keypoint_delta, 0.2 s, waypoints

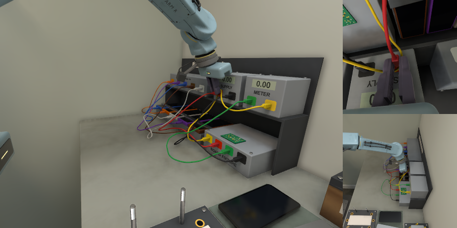R 141 87 582, 36 92 18, -44 -1 90, 9. Base. Camera 275, 1 28 96, 100 -2 0

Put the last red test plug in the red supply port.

R508502505499498509507498493 B500500500
